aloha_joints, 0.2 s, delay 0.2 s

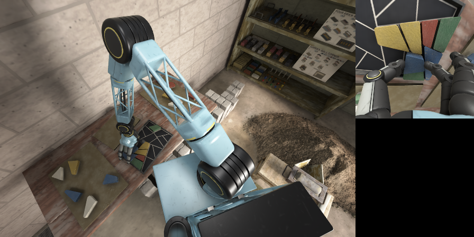R joints -23 56 17 120 -32 8 -74, 437 364 60, -11 14 -98, -75 64 18, 45, tips 0 -36 176, 30 95 176, 0 33 178, -30 94 177. Torso joints 749. Base. Camera 5 182 1025, 49 -17 -85, -32 -95 0
[-0.403, 0.979, 0.303, 2.091, -0.566, 0.131, -1.292, 0.30, 0.000, -0.036, 0.176, 0.030, 0.095, 0.176, 0.000, 0.033, 0.178, -0.030, 0.094, 0.177, 0.749, 0.000, 0.000, 0.000]

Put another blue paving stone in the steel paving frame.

[-0.173, 1.071, 0.470, 2.065, -0.518, 0.167, -1.487, 0.20, 0.000, -0.020, 0.172, 0.030, 0.095, 0.176, 0.000, 0.010, 0.171, -0.030, 0.094, 0.177, 0.748, 0.000, 0.000, 0.000]
